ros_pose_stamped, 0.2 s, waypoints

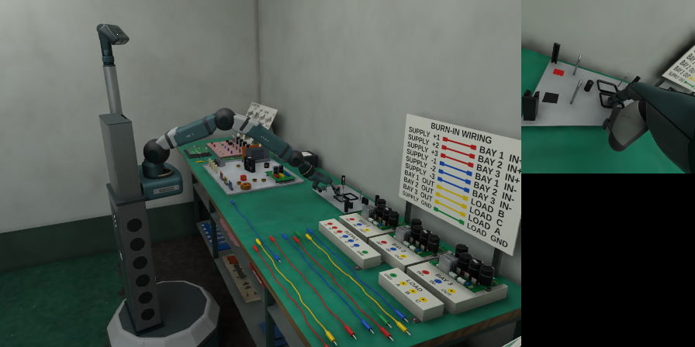R 732 -347 825, 20 9 -98, 73 -67 9, 44, tips 21 44 80, 22 106 124, 7 101 126. Base. Camera -324 -1685 1527, 45 83 -33, 88 -48 -3
pose: {position: {x: 0.7317, y: -0.3466, z: 0.8252}, orientation: {x: -0.908, y: -0.404, z: -0.109, w: 0.001}}
gripper: {position: 0.0441}
thumb: {thumb_x: 0.0207, thumb_y: 0.0444, thumb_z: 0.0803}
index: {index_x: 0.0222, index_y: 0.1057, index_z: 0.1243}
middle: {middle_x: 0.0072, middle_y: 0.1015, middle_z: 0.1261}
base: {forward: 0.0000, left: 0.0000, turn_left: 0.000}

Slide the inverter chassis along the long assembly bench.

pose: {position: {x: 0.7371, y: -0.3480, z: 0.8341}, orientation: {x: -0.911, y: -0.401, z: -0.098, w: 0.016}}
gripper: {position: 0.0321}
index: {index_x: 0.0222, index_y: 0.1073, index_z: 0.1240}
middle: {middle_x: 0.0040, middle_y: 0.0772, middle_z: 0.1263}
